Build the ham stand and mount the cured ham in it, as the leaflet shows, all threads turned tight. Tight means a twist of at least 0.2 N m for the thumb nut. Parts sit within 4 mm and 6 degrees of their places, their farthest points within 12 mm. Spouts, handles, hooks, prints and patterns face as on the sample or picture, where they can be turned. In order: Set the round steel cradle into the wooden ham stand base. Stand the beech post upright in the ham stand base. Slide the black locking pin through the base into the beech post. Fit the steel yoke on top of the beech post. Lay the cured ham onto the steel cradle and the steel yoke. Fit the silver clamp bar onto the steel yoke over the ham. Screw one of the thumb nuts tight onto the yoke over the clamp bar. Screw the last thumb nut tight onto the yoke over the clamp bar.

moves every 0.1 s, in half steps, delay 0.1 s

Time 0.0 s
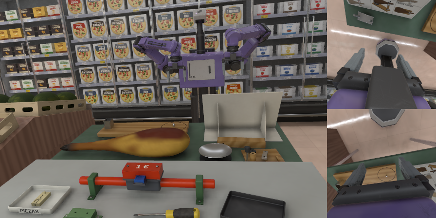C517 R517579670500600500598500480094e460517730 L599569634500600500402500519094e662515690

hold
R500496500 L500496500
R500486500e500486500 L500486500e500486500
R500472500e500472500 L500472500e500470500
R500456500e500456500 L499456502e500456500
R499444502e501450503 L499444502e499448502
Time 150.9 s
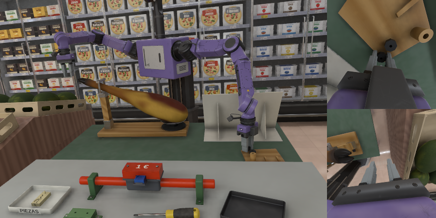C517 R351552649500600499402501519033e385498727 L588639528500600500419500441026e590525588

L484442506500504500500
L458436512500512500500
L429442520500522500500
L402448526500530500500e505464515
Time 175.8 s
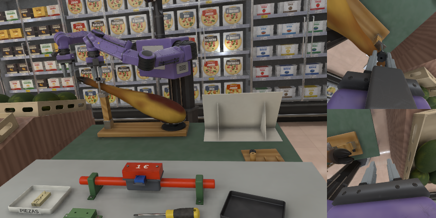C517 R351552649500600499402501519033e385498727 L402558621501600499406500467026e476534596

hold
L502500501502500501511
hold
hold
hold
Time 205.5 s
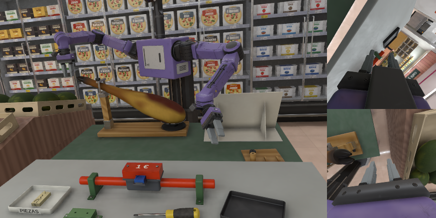C517 R352552649500600499402500519033e385498727 L548605485506551414539420455041e588531587

Re502498501 L483512488505556504500e506486507
L480516502514556504500e502486505
Re502498501 L492526518520556498500e501484503
L508532532529552493500
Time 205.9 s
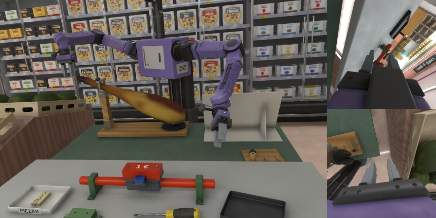C517 R351552649500600499402501519033e385498727 L546608484473555421520423440041e590528589

L528540547536546487500
L544542556540540482500e501482503
L558542562542536477500e500488500
L574542566545530471500e501490503
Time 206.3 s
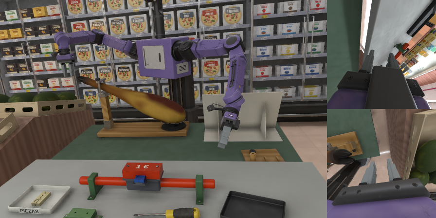C517 R351552649500600499402500519033e385498726 L552615492461571442498436423041e590525589

L587536567546522468500e498488499
L596530567546516468500e496488498
L599520564543510466500
L599512559541508465500
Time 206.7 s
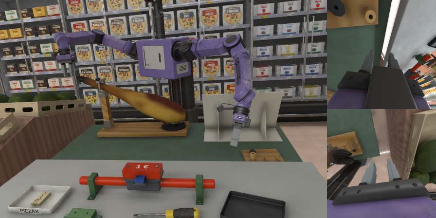C517 R351552649500600499402500519033e385498726 L570621505473592472476466409041e590523589

L592504554536504467500
L583498546530502469500
L572494539524502473500
L561492530521500476500
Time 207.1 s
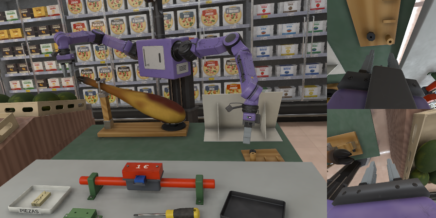C517 R351552649500600499402501519033e385498726 L584622513489599490470487405041e590521589

L546492524516500483500
L532494516512500488500
hold
L505498504
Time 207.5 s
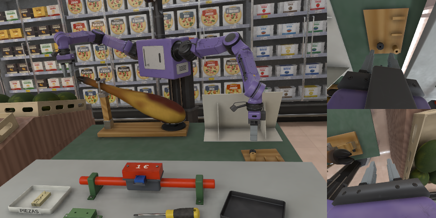C517 R351552649500600499402501519033e385498726 L592620517499600500469499405041e589521589

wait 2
L500500500
hold
L498516499
L496542498
